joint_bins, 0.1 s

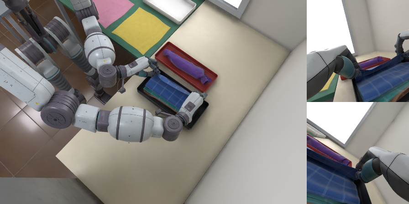R joints 50 1 -47 50 104 -50 -87, 723 258 71, 9 57 -81, 4 81 58, 0, tips 19 52 151, 29 66 153, 6 67 153. L joints -3 9 -29 113 -73 -97 102, 468 246 75, 47 49 -74, -8 -81 -58, 0, tips 20 -49 154, 28 -65 155, 6 -61 154. Torso joints 568. Base. Camera 784 -165 1047, -21 27 -94, 78 63 0

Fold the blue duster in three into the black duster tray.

129 130 126 130 125 129 131 0 128 128 128 128 128 128 128 128 128 128 126 128 128 129 127 127 0 128 128 128 128 128 128 128 128 128 128 128 128 128
